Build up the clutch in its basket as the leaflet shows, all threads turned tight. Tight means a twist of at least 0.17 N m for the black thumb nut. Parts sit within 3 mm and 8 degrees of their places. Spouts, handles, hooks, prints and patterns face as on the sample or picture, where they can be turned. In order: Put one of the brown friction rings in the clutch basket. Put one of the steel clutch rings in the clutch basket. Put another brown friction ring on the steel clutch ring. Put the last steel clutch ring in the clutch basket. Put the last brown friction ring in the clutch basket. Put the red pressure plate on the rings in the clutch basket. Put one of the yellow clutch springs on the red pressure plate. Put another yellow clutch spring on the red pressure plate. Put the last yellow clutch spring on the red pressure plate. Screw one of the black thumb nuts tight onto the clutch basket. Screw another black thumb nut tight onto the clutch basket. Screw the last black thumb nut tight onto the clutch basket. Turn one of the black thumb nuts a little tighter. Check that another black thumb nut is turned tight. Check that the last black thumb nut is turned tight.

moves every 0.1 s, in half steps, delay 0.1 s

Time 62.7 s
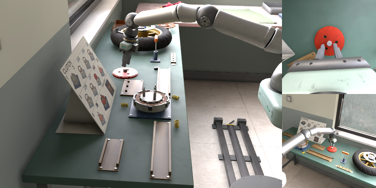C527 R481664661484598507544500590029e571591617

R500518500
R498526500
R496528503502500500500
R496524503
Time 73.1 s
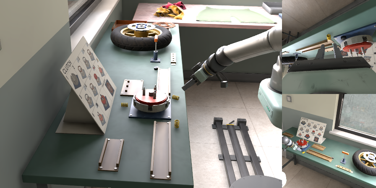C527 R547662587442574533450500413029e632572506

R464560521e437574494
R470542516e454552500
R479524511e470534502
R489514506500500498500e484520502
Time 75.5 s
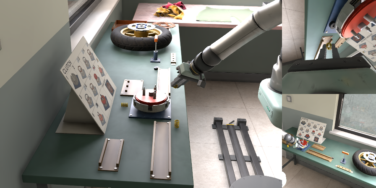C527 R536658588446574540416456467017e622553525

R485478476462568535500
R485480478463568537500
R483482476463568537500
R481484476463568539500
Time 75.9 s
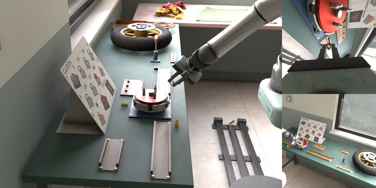C527 R533653583449572547431433528017e624549528

R481486476465568541500
R482488474465566543500
R482488474465566543500
R480488472468566545500
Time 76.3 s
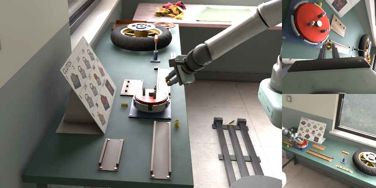C527 R528649577453570553481433572017e625555522

R478490473468566547500
R476492469468566547500
R473492467470566548500
R471494465472564548500
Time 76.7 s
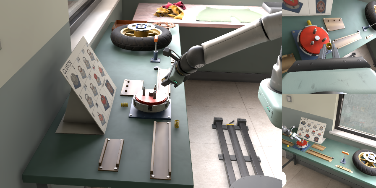C527 R524647571457569559542457580017e626566512

R471496465476556544500
R470500470479546539500
R475504479486530528500
R483506490492516515500
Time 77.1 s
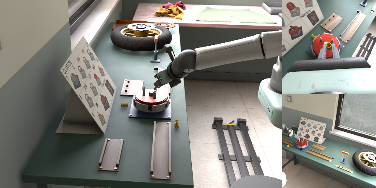C527 R517646564461567564582493557017e624581505

R490504497497508506500
hold
hold
hold
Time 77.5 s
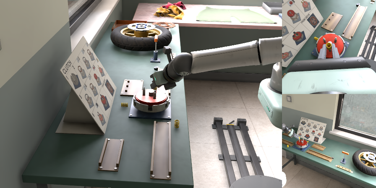C527 R514647562462566565586500550017e622585504

hold
R500506502
R500514502498500498500
R500520502
R500522500
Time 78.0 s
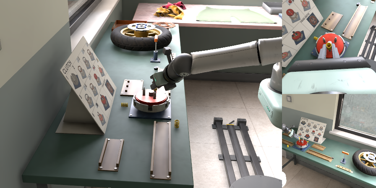C527 R515649562462567564586500550017e621585504

R500528500
R500534500
R500530500
R500522500500500500510
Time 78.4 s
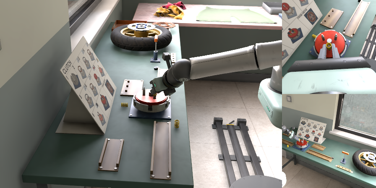C527 R514655563463567564586500550017e620588503

R500512500500500500506
hold
hold
hold
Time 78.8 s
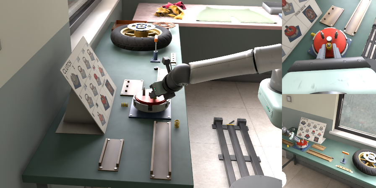C527 R514658563462567564586500550023e619590503

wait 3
R500488500
R502472500
R504462497500498498500
R507460491497496494507
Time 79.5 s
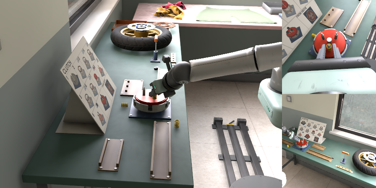C527 R515655563462567564586500550023e620588503

R519476473492492485500
R534496455486484474500
R545512444474472457500
R550522437462460444500
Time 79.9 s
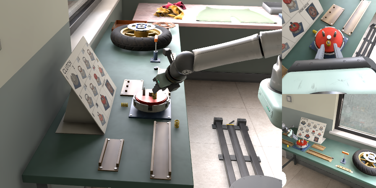C527 R519650557466575557582494557030e623577507

R550528435454452444500
R550534433451448448500
R543536442456454459500
R534538451464464473500e459482554
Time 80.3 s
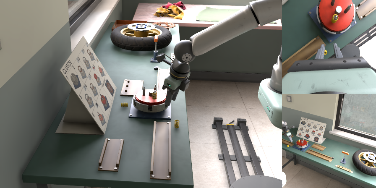C527 R530656542488597521552489584030e616554528

R524536467476478483500
R512528484487488492500
R503516496
hold
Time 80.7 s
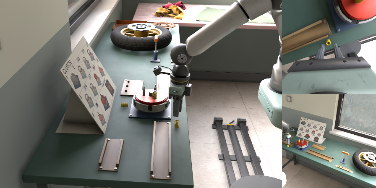C527 R535663535500600500534500594030e609552536

hold
hold
R500500500
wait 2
R500510498
R502522498
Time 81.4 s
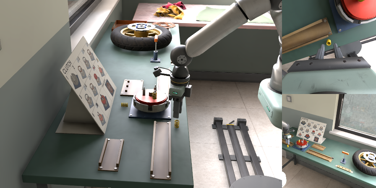C527 R535664535500600500534500594030e609552536

R500532498
R500536498
R500530498
R502520500
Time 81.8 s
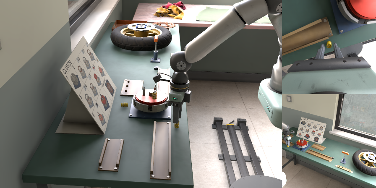C527 R535670534500600500534500594030e606555535

hold
hold
R500500500500500500484
hold
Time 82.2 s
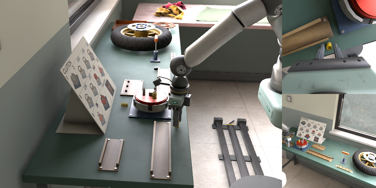C527 R535673534500600500534500594030e605557534

hold
hold
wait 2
R500490500
R498476502
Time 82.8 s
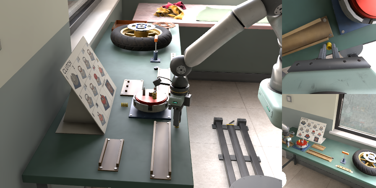C527 R535673534500600500534500594018e605557534

R493456507
R486438516
R469426536
R449424555e488486530
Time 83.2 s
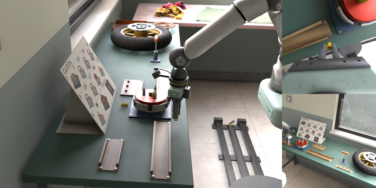C527 R534664536500600500534500594018e608552537

R435432569e472498532
R431442576e460506536
R426452582e453514541
R426464582e445524542
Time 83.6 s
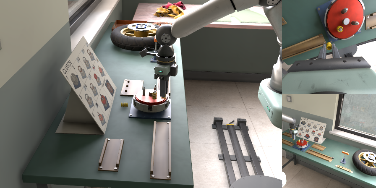C527 R521648551500600500534500594018e602551545

R433484575500500500500e444530538
R444502562e450532531
R465516539500500500500
R484522516
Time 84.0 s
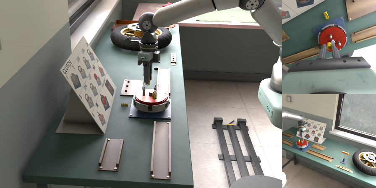C527 R506644567501600500534500594018e591557553

R494514503
hold
hold
hold
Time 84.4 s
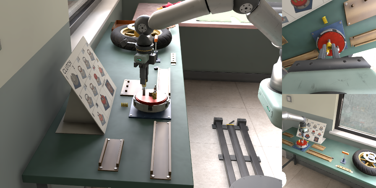C527 R504647569501600500534500594018e588560554

hold
R502508500
R502514500
R500518500
R500522502
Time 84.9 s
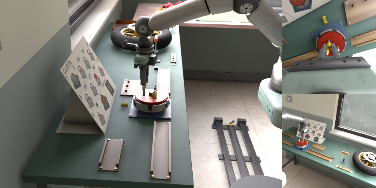C527 R504649569501600500534500594018e588560554

R500528500
R500532500
R500528500
R500520500498500500510
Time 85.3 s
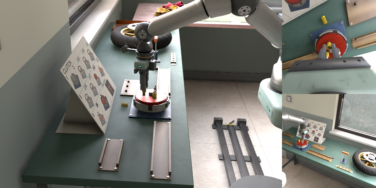C527 R504655570501600500534500594018e586562554

R500510498498500500505
R500504500
hold
hold
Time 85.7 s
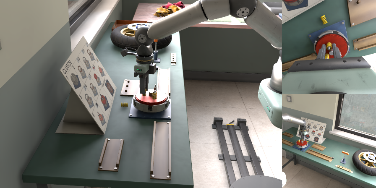C527 R504657569501600499534501594023e585563554

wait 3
R500490500
R500478500
R500464500
R496460501500498502505
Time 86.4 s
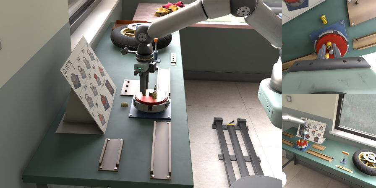C527 R504655570501600499534501594023e586562554

R480476505501494504500
R463498509501488506500
R445520513501476510500
R435534515502466514500e466540515
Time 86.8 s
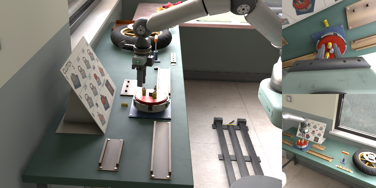C527 R500650571498600499529501596028e585562556

R441542512504466516500
R455544510504472514500
R473536506501482508500
R488528502501492504500
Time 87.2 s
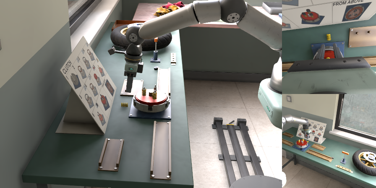C527 R487658574488599500505500600028e579570559

R496512501
hold
hold
hold
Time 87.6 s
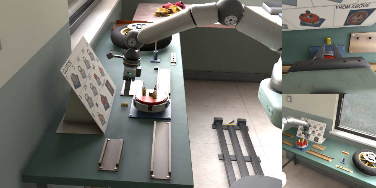C527 R486662574486599500501500600028e577572560

hold
R500508498
R498518498
R496536497500502500500
R494546497
R494544497500502500500
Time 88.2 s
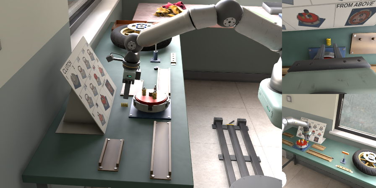C527 R485666573486599500502500600028e576574559

R494536501
R496526501
R498516500
R500506500
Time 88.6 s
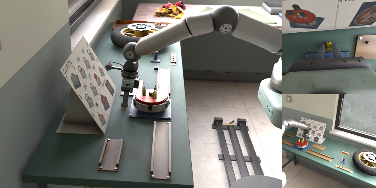C527 R484675573486599500503500600028e573579560

R500502500
hold
R500500500500500500486
hold
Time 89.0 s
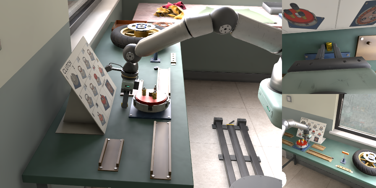C527 R484676573486599500503500600028e573580560

hold
hold
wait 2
R500490500
R500476500
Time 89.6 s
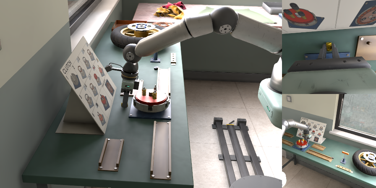C527 R484675573486599500503500600017e573580560

R500456500
R502438500496504501500
R510428503478524499500e515458522
R519426508459546495500e516448544
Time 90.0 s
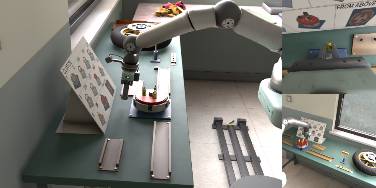C527 R484664573486599497507504600017e575575560

R528440512446554489500e513450565
R534456514437554484500e510460573
R536470513435552478500
R536476511432546473500
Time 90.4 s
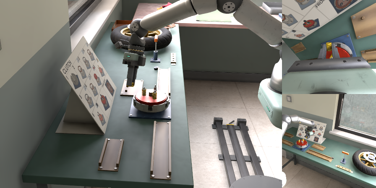C527 R491652576486591462547540579017e579564573

R538482511431542467500
R540486511432538461500
R541490509434534456500
R544494510433530450500
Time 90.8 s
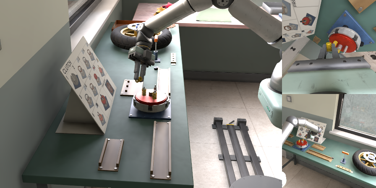C527 R499648578489565425578552534017e578564590

R547496508436524446500
R553498503442518443500e486536544
R551500491453512448500
R544504482466506456500
